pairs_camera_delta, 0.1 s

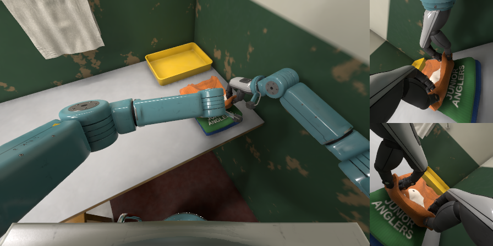R 190 -97 663, -6 46 89, -51 -78 37, 4, tips 16 37 124, 21 55 125, 4 57 125. L 87 -50 632, -6 46 88, -16 87 -47, 4, tips 16 -38 123, 21 -57 125, 4 -57 124. Base. Head 0 56. Camera 593, 0 -56 -83

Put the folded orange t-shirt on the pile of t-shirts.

R: position x=+2 y=+7 z=+4 rotation rx=-0.8 ry=+0.4 rz=-0.3 grip=-4 thumb thumb_x=+2 thumb_y=+25 thumb_z=-11 index index_x=-1 index_y=-18 index_z=-8 middle middle_x=+0 middle_y=-7 middle_z=-3 | L: position x=+2 y=+7 z=+4 rotation rx=-0.8 ry=+0.5 rz=-0.3 grip=-4 thumb thumb_x=+2 thumb_y=-24 thumb_z=-10 index index_x=-1 index_y=+17 index_z=-8 middle middle_x=+0 middle_y=+8 middle_z=-3 | base forward=+0 left=+0 turn_left=+0.0
